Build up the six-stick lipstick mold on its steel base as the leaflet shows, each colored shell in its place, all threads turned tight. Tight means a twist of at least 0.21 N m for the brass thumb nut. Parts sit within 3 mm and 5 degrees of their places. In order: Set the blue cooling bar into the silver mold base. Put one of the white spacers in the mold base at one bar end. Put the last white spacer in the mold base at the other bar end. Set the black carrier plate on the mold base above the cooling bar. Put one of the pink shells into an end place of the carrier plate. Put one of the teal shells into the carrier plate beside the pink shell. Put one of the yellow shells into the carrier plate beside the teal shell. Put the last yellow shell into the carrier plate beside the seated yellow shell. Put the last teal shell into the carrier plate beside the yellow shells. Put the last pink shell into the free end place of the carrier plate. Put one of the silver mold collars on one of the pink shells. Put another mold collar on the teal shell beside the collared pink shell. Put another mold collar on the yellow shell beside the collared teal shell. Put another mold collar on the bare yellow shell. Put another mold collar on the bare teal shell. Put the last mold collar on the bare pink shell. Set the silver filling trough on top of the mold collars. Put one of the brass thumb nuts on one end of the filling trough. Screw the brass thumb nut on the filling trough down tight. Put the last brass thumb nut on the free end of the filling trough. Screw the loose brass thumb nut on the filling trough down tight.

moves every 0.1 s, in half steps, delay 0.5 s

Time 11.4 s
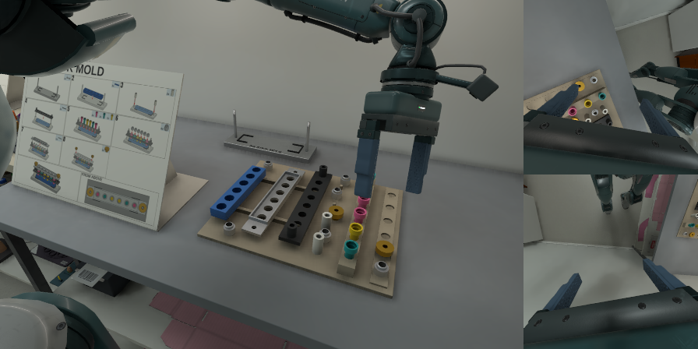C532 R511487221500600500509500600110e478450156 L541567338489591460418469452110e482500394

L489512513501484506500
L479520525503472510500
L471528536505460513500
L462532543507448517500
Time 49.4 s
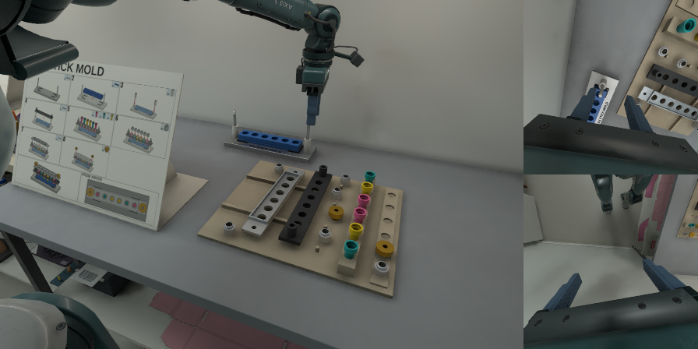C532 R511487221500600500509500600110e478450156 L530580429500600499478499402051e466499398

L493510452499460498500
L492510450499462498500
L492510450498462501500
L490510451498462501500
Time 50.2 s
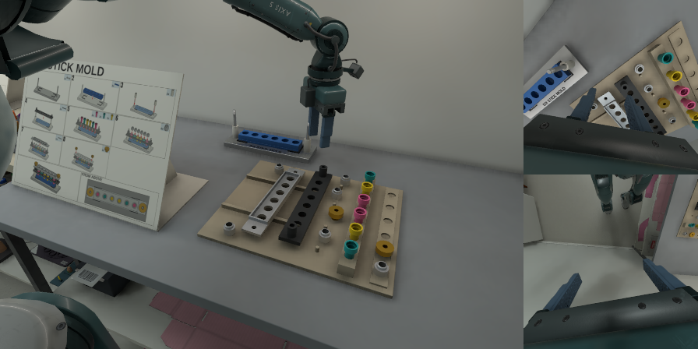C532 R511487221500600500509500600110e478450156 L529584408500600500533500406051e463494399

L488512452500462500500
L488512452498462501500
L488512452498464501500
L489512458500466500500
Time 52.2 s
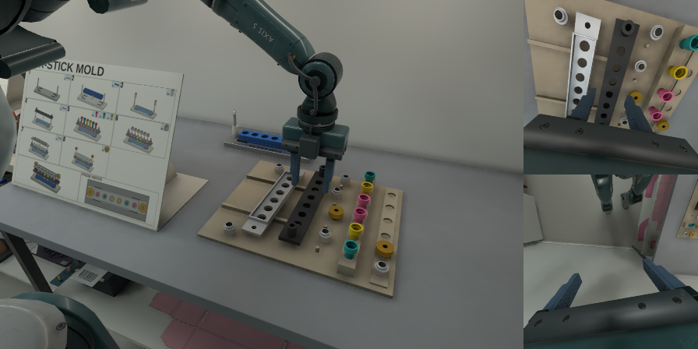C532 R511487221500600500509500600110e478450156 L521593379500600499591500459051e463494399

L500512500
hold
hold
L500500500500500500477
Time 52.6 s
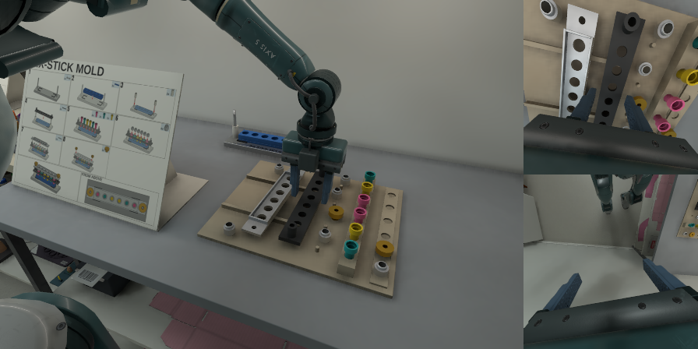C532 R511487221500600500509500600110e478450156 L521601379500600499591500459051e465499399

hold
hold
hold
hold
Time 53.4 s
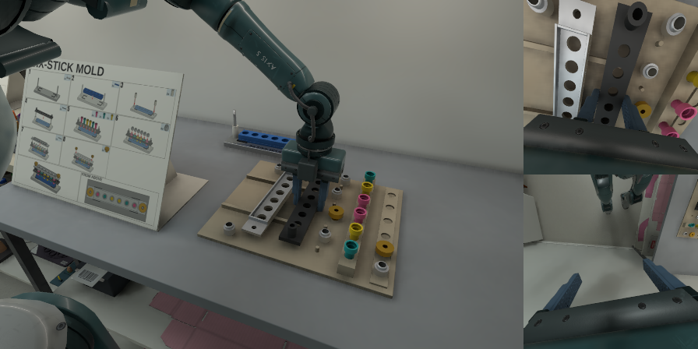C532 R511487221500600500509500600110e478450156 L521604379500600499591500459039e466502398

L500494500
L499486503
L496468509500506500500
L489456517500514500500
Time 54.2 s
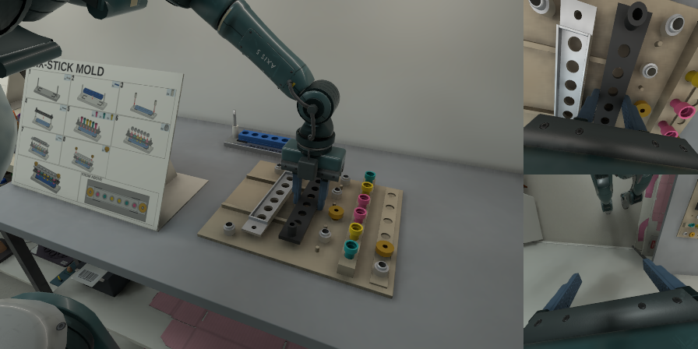C532 R512487221500600500509500600110e478450156 L521603379500600499591500459039e466501398

L472480553500538500500e474470498
L476482553500538500500
L478484557500538500500
L482484557500538500500
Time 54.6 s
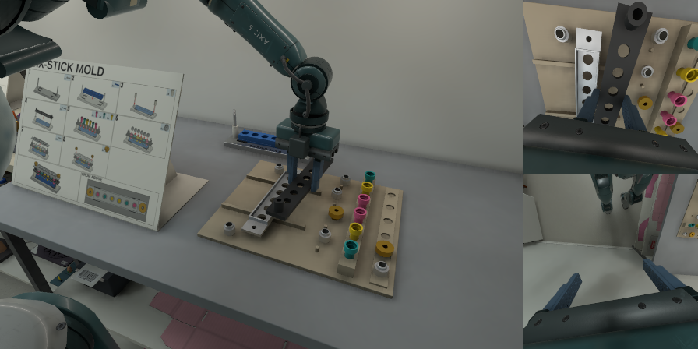C532 R511487221500600500509500600110e478450156 L517594386500600499582500443039e460489399

L485484558500538500500
L486484559500538500500
L488482558500538500500
L490482557502538499500
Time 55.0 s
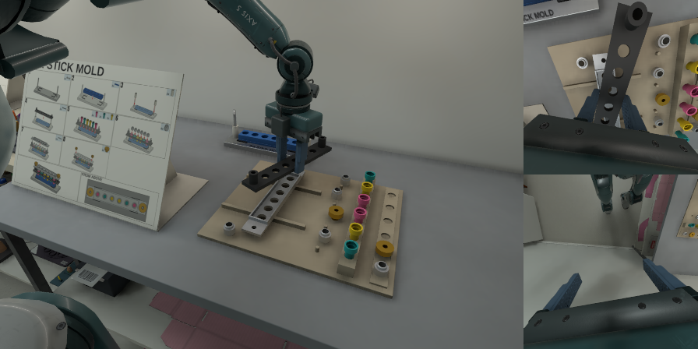C532 R511487221500600500509500600110e478450156 L511590398500600499564500423039e456483398

L491482559502538499500
L491484559500536500500
L491484559501538502500
L492486558500538500500
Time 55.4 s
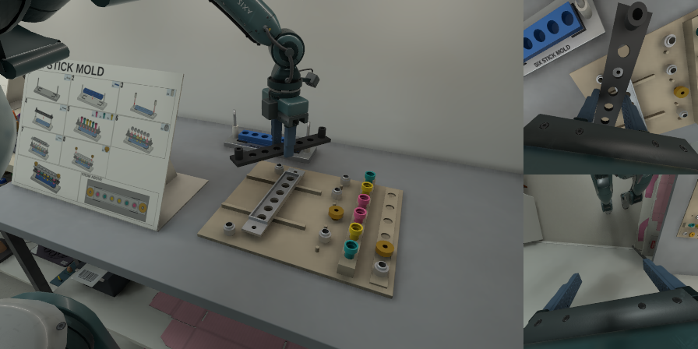C532 R511487221500600500509500600110e478450156 L509587408500600499544499410039e454481398

L492486558500538500500
L491486559500538500500
L492488558502538499500
L490492555502536499500
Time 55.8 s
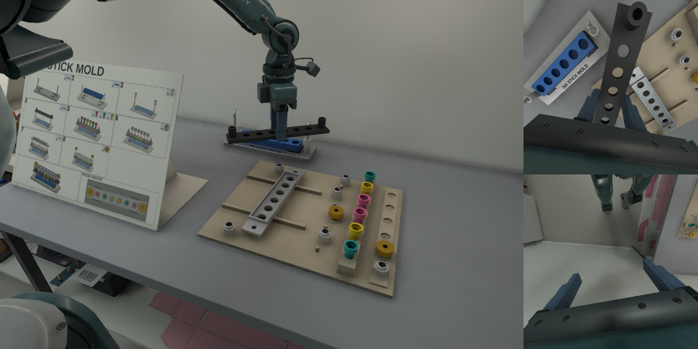C532 R511487221500600500509500600110e478450156 L507583422500600499515499401039e453482398

L492494549501532502500
L494498544501528502500
L496502536500522500500
L494508528500518500500
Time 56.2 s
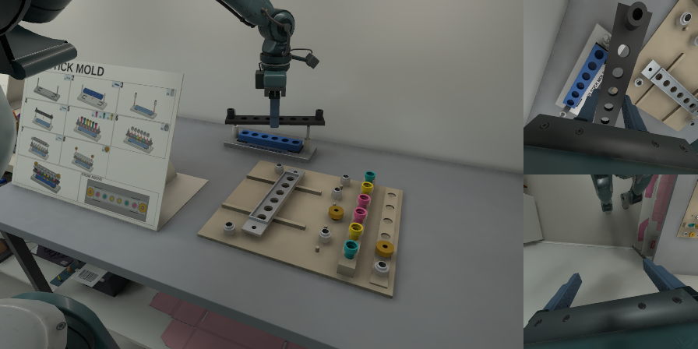C532 R511487221500600500509500600110e478450156 L505581434500600499488499401039e454484399

L497512520500514500500
L499514512502508499500
L499508507
hold
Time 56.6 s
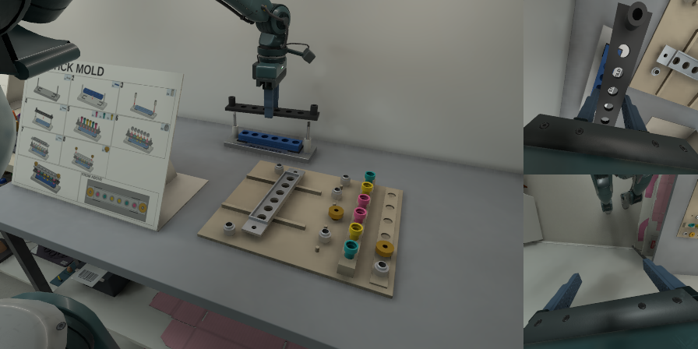C532 R511487221500600500509500600110e478450156 L504580444500600499469499405039e456488399

hold
hold
hold
hold
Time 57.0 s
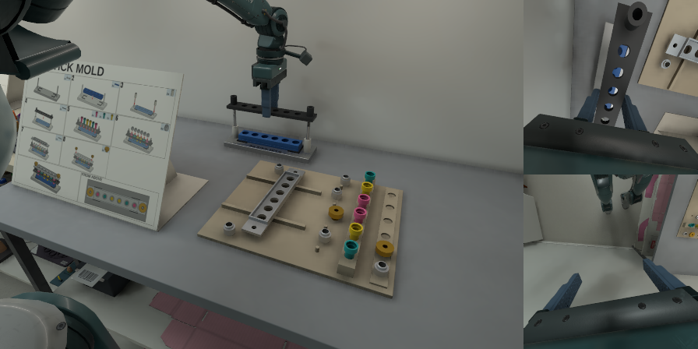C532 R512487221500600500509500600110e478450156 L504582448500600500459500409039e459492399

hold
L500502500
L500504500
L500506500
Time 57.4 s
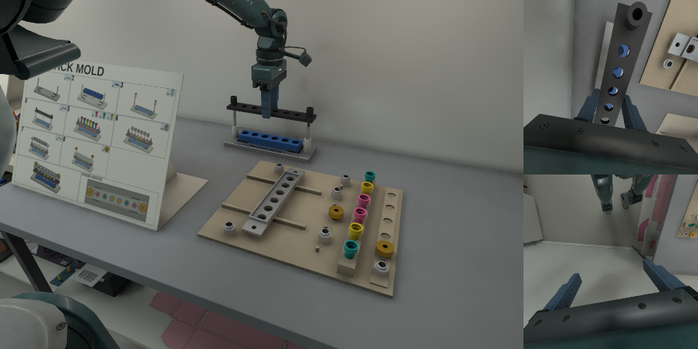C532 R511487221500600500509500600110e478449156 L504583448500600500459500409039e459492399

L500506500
L500506500
L500504500
L500506500
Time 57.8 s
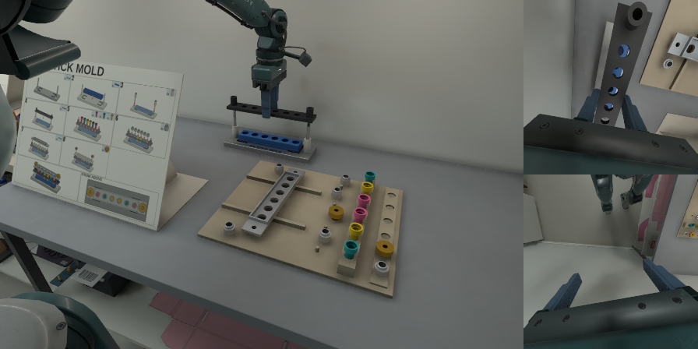C532 R511487221500600500509500600110e478449156 L504583448500600500459500409039e459492399

L500508500
L500512500
L500512500
L500512500
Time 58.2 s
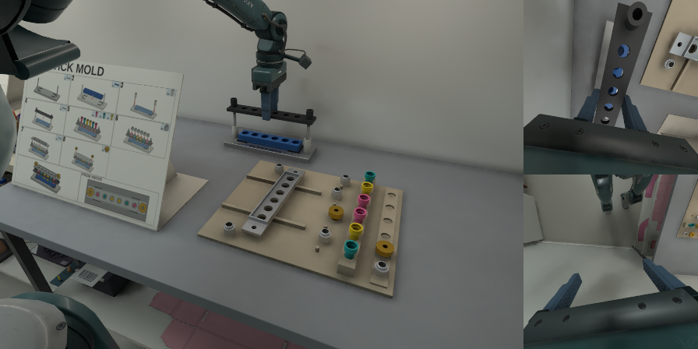C532 R511487221500600500509500600110e478449156 L504584448500600500459500409039e459492399

L500510500
L500510500
L500514500499500503500
L500516500
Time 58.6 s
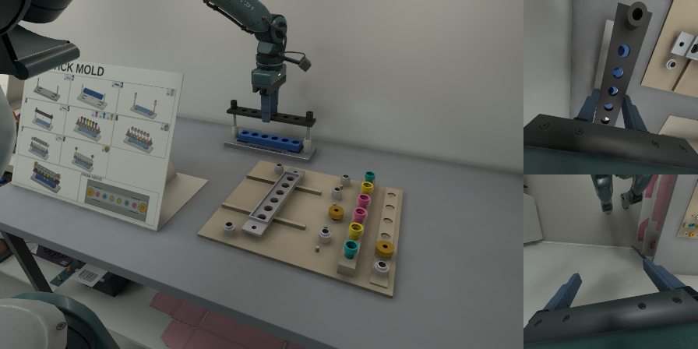C532 R511487221500600500509500600110e478449156 L504586448500600500459500409039e460493399

L500500500500500500500
L500494500501500502500
L501496502501500502500
hold
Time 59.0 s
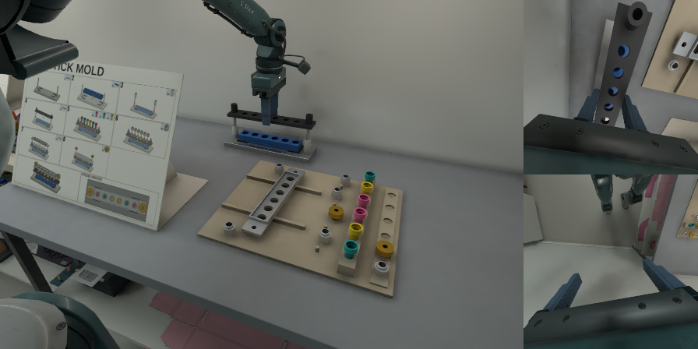C532 R511487221500600500509500600110e478449156 L504588448502600499459500409039e461494399

hold
hold
hold
L497500499503500505500
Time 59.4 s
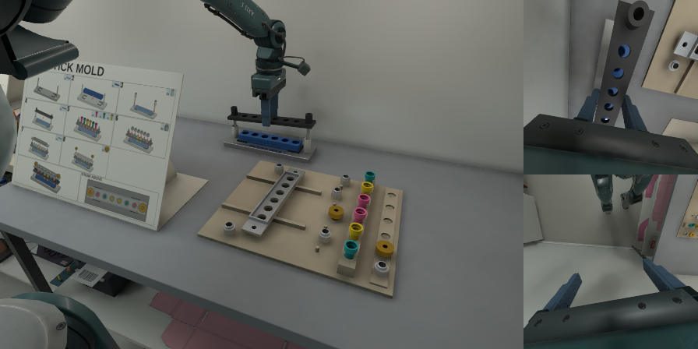C532 R511487221500600500509500600110e478450156 L504588448501600499459500409039e461495399

L496500500506500511500
L498500501
L503504501
L504506498
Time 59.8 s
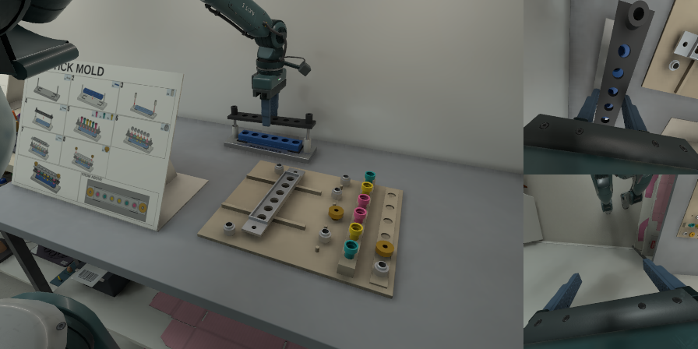C532 R511487221500600500509500600110e478449156 L504588448501600499459499409039e461495399

L500506496
L499506498
L497504504
L500500504
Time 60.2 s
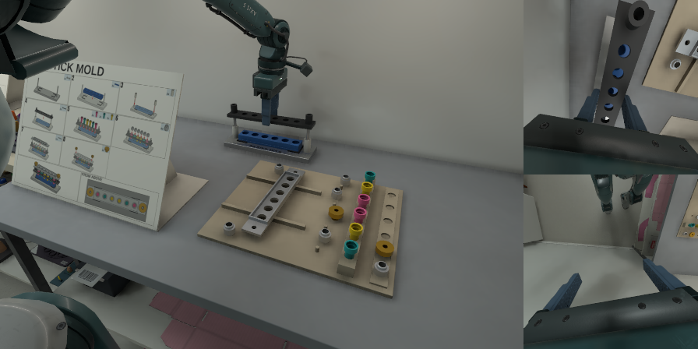C532 R511487221500600500509500600110e478449156 L504588448497600501459500409039e461495399

L500500500
L500504500500500500500
L500508500
L500512500
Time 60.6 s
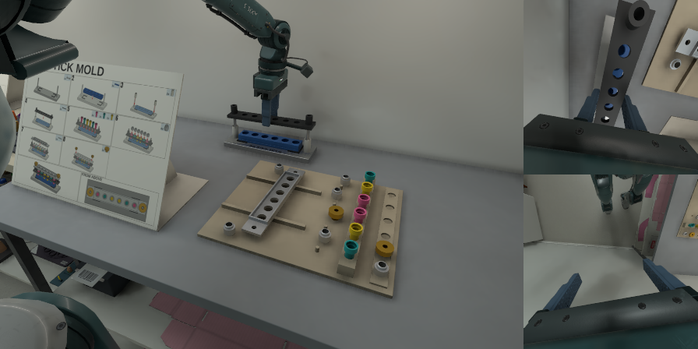C532 R511487221500600500509500600110e478450156 L504588448496600502459500409039e462495399

L500512500
L498514501
L498518501
L500516500
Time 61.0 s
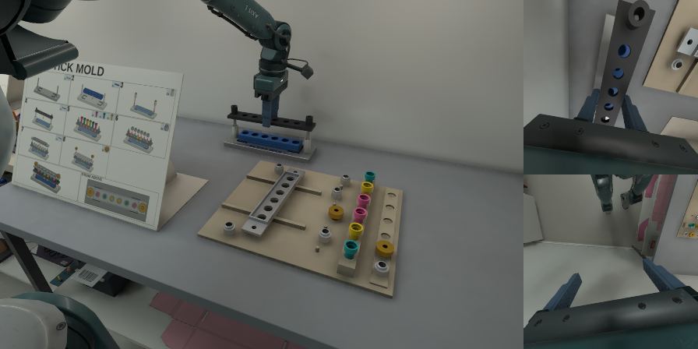C532 R511487221500600500509500600110e478449156 L504589448496600502459500409039e462496399

L500510500
L500508500
L500510500
L500512500
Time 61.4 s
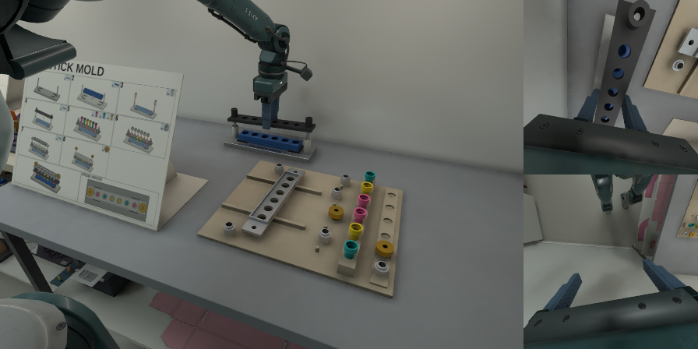C532 R511487221500600500509500600110e478449156 L504591448497600501459500409039e463497399

L500512500
L500508500
hold
hold
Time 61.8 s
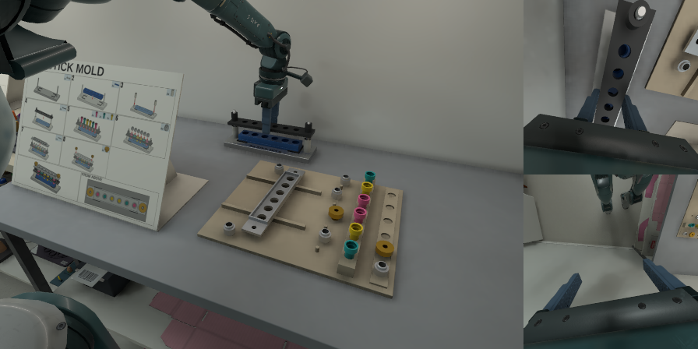C532 R511487221500600500509500600110e478450156 L504594448496600501459500409039e464499399

L500504500
hold
L500506500
hold
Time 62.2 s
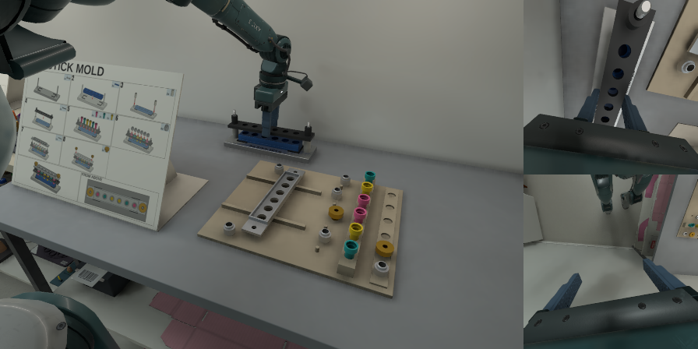C532 R511487221500600500509500600110e478449156 L503596448495600502459499409039e465501399

L502506499
hold
L500506500
L501506502
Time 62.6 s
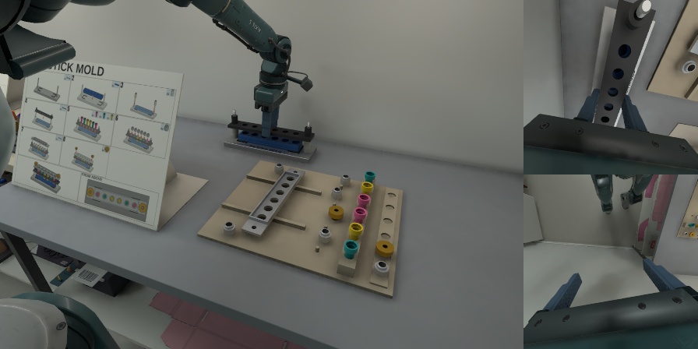C532 R511487221500600500509500600110e478449156 L503596448495600502459500409039e465501398

L502506499
L504508498
L501508497
L499506498
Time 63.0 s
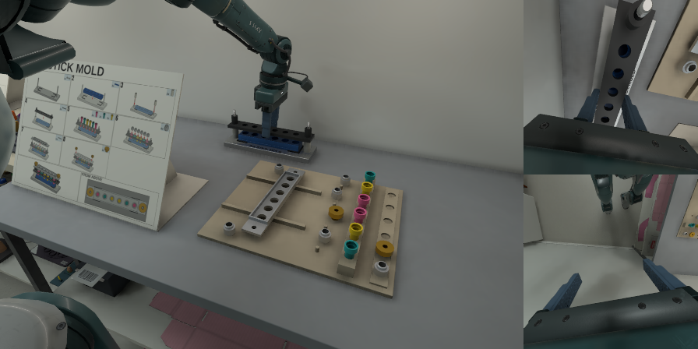C532 R511487221500600500509500600110e478449156 L503596448494600502459500409039e465501398

hold
L500508500
L498508501
hold
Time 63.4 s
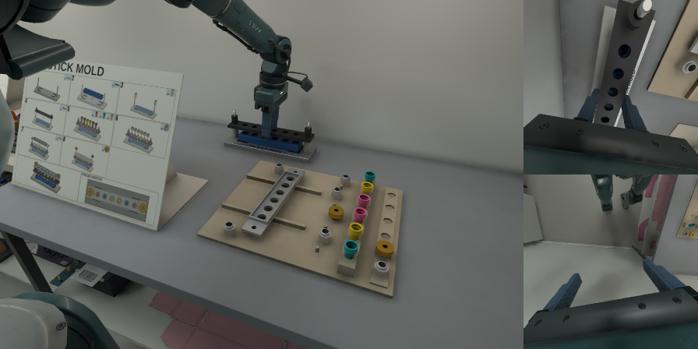C532 R511487221500600500509500600110e478449156 L503596448495600502459500409039e465501398

L501506502
L502508504
hold
L502506504
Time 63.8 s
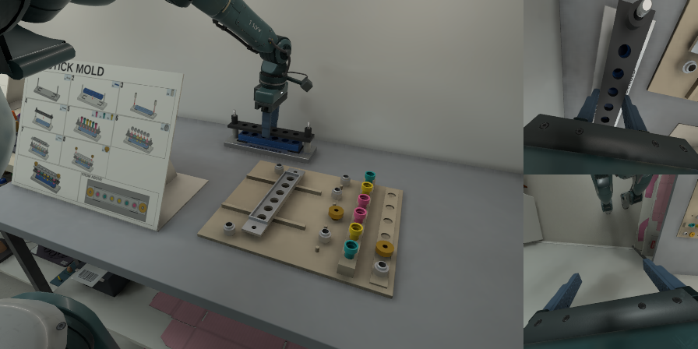C532 R511487221500600500509500600110e478449156 L503596448495600502459500409039e465501398

L504506503
L505506502
hold
L504508500
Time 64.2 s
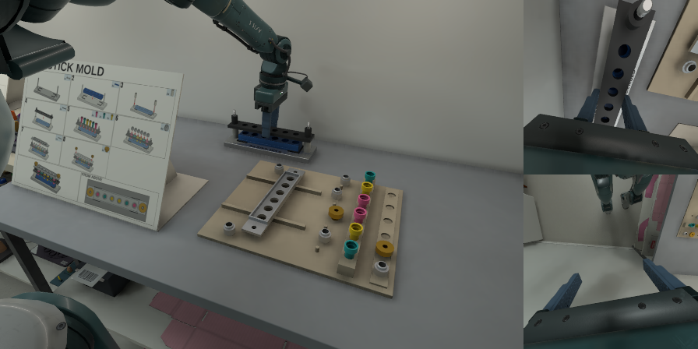C532 R511487220500600500509500600110e478449156 L503596448495600502459499409039e466502398

L506508499
L505506497
L504506495
L502508495
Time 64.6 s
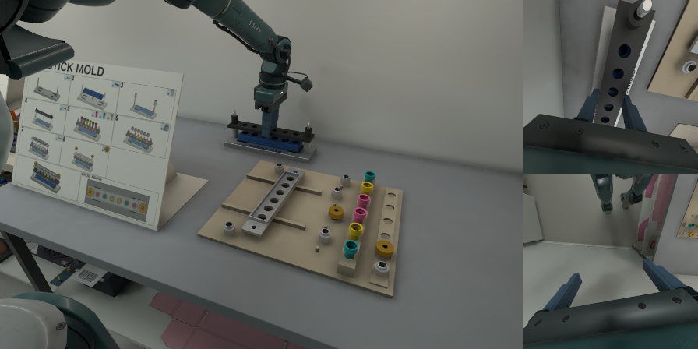C532 R511487221500600500509500600110e478450156 L503596448495600502459499409039e466502398

hold
L500508496
L498508496
L496508497
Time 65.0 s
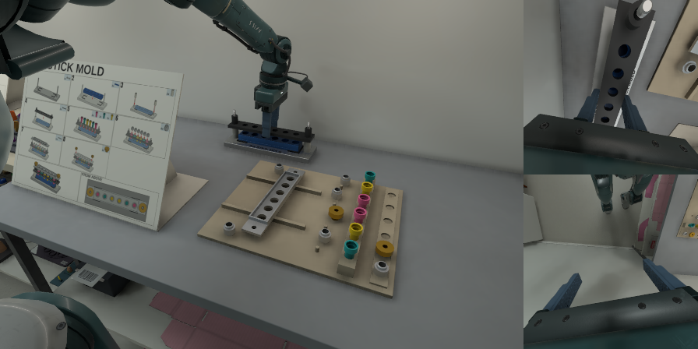C532 R511487221500600500509500600110e478449156 L504596448495600502459500409039e465501398

L495508498
L494506501
hold
L495508503
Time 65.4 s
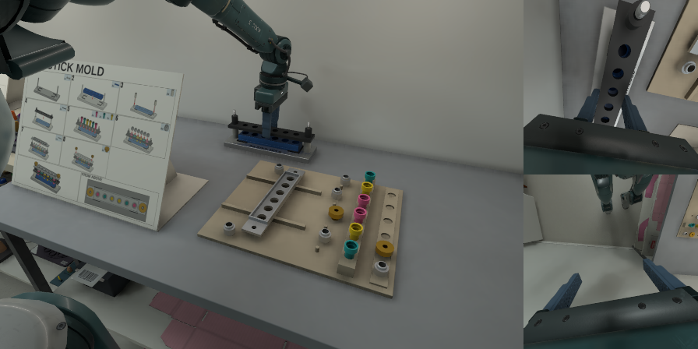C532 R511487221500600500509500600110e478449156 L504596448495600502459500409039e465501399

L494508506
L495506507
hold
L494506510
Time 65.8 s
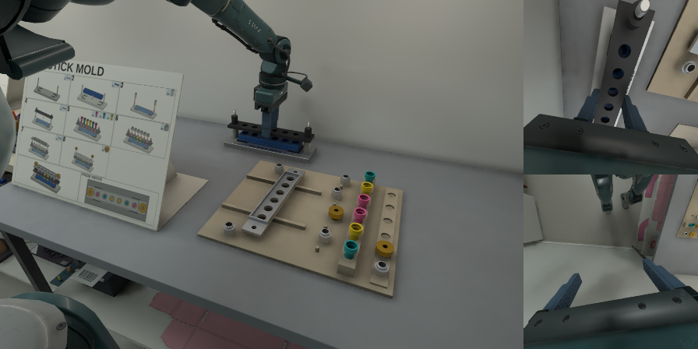C532 R512487221500600500509500600110e478449156 L503596448495600502459500409039e465501399

L495506512
L497506511
L498506510
L498506505
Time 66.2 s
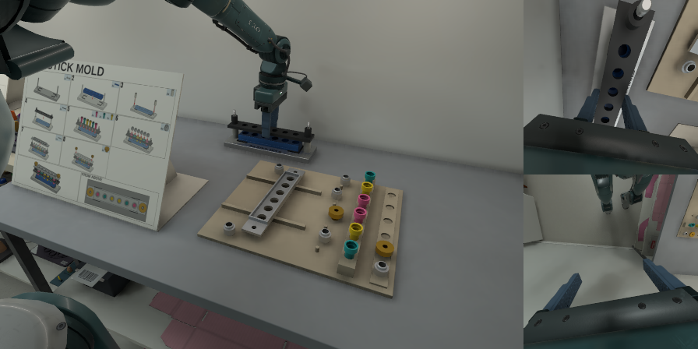C532 R512487220500600500509500600110e478449156 L503596448495600501459499409039e465501398

L499506503
L499506498500498500500
L500506496
hold
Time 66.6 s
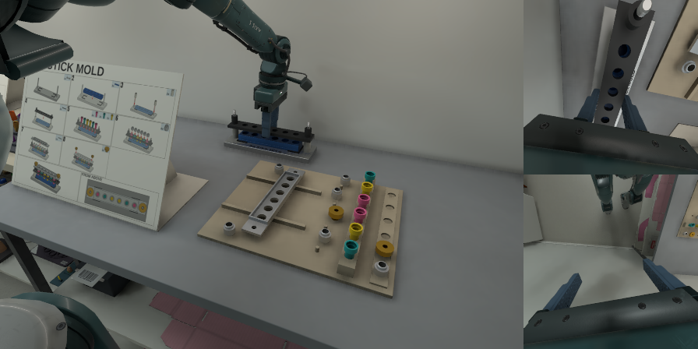C532 R511487220500600500509500600110e478449156 L503596448496600501459499409039e466502398

L500506496500502500500
L500508496
L500508496498504501500
L501508497
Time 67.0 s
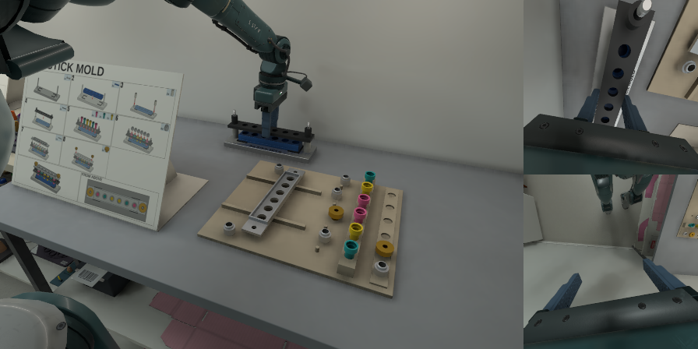C532 R511487221500600500509500600110e478450156 L503596448496600501459500409039e465501399

L503508496
L504508495
L503508494
L505508493
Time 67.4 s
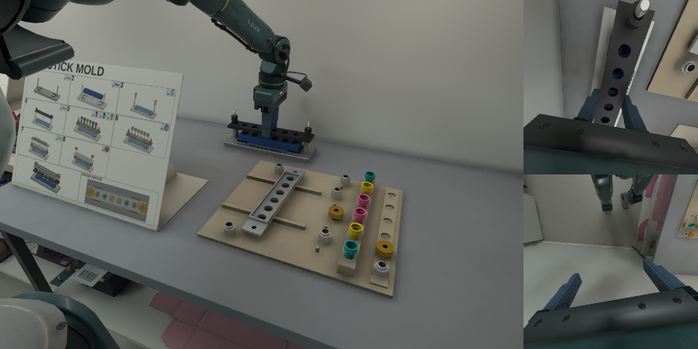C532 R511487221500600500509500600110e478449156 L503596448496600502459500409039e465501399

L506510490
hold
L507510487
L508510485
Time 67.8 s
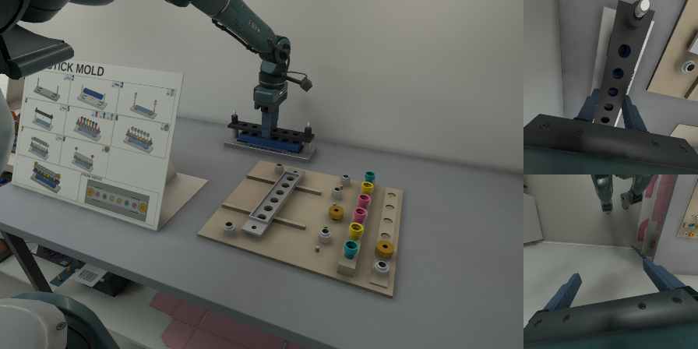C532 R511487221500600500509500600110e478449156 L503596448496600502459500409039e465501399

L509510482
L507510483
L505510488497502499500
L504510491496500497500
